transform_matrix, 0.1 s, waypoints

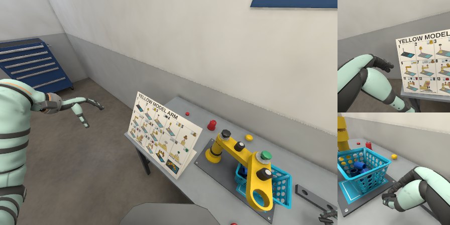R 145 -525 113, 16 62 -77, 97 -24 1, 2, tips 13 28 104, 13 49 106, 5 37 55. L 418 308 310, -3 -42 -91, -100 9 0, 81, tips 13 10 103, 18 -89 104, 3 -90 105. Base. Head 2 40. Camera 111 2 632, 72 2 -70, 3 -100 0
right matrix: 0.177 0.971 0.159 0.145 0.749 -0.238 0.619 -0.525 0.639 0.010 -0.769 0.113; gripper: 0.002; thumb: 0.013 0.028 0.104; index: 0.013 0.049 0.106; middle: 0.005 0.037 0.055
left matrix: -0.081 -0.996 -0.034 0.418 -0.904 0.088 -0.418 0.308 0.420 -0.003 -0.908 0.310; gripper: 0.081; thumb: 0.013 0.010 0.103; index: 0.018 -0.089 0.104; middle: 0.003 -0.090 0.105
base: 0.000 0.000 0.000
head: 0.027 0.699

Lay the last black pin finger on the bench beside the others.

right matrix: 0.202 0.959 0.200 0.117 0.690 -0.284 0.666 -0.513 0.695 0.003 -0.719 0.114; gripper: 0.000; thumb: 0.014 0.034 0.103; index: 0.014 0.043 0.103
left matrix: -0.082 -0.996 -0.032 0.418 -0.905 0.088 -0.417 0.308 0.418 -0.005 -0.909 0.310
